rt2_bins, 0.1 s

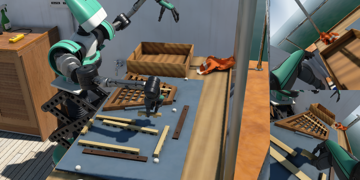R 574 -382 928, -14 -1 -99, -8 100 0, 0, tips 15 33 125, 21 62 125, 6 34 76, -13 63 122, -19 33 63. L 462 473 1101, 0 0 -100, -100 0 0, 96, tips 15 12 123, 21 -106 124, 4 -106 125, -12 -107 122, -28 -104 102. Base. Camera 923 -1483 1677, -31 82 -48, 95 32 -6

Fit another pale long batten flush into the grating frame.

0 121 143 129 128 127 127 254 128 128 128 128 128 128 128 128 128 128 128 128 128 128 128 128 128 128 128 128 128 0 128 128 128 128 128 128 128 128 128 128 128 128 128 128 128 128 128 128
